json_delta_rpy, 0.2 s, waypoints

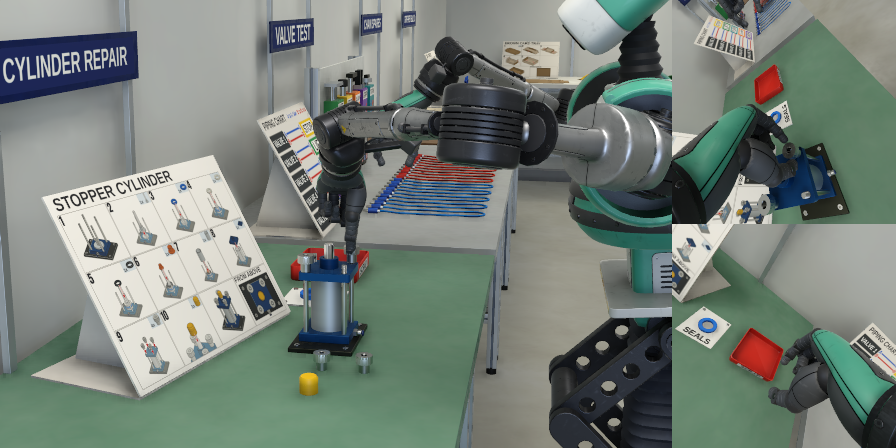R 447 -288 231, 0 0 -100, 100 -1 0, 23, tips 15 20 124, 15 73 125, 6 44 75, -10 40 66, -22 39 60. L 462 70 156, 1 1 -100, -16 99 1, 16, tips 15 -25 124, 15 -69 125, 7 -44 74, -10 -40 66, -22 -39 59. Base. Camera 178 1563 525, 20 -96 -22, -98 -20 0

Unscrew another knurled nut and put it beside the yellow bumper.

{"right": {"position": {"x": 0.2, "y": -0.3, "z": -0.2}, "rotation": {"roll": 0.3, "pitch": 0.3, "yaw": -0.6}, "thumb": {"thumb_x": 0.1, "thumb_y": -0.6, "thumb_z": 0.0}, "index": {"index_x": 0.0, "index_y": -0.6, "index_z": -0.3}, "middle": {"middle_x": 0.7, "middle_y": 0.1, "middle_z": -0.4}, "ring": {"ring_x": -0.1, "ring_y": 0.2, "ring_z": -0.4}, "little": {"little_x": 0.2, "little_y": 0.0, "little_z": 0.1}}, "left": {"position": {"x": -0.4, "y": -2.2, "z": -2.7}, "rotation": {"roll": -0.4, "pitch": 0.5, "yaw": -52.8}, "thumb": {"thumb_x": -0.8, "thumb_y": 0.2, "thumb_z": 0.1}, "index": {"index_x": -0.1, "index_y": 1.4, "index_z": 0.1}, "middle": {"middle_x": 0.0, "middle_y": -0.1, "middle_z": 0.5}, "ring": {"ring_x": 0.0, "ring_y": -0.5, "ring_z": -0.2}, "little": {"little_x": 0.2, "little_y": 0.0, "little_z": 0.0}}, "base": {"forward": 0.0, "left": -0.3, "turn_left": 0.0}}
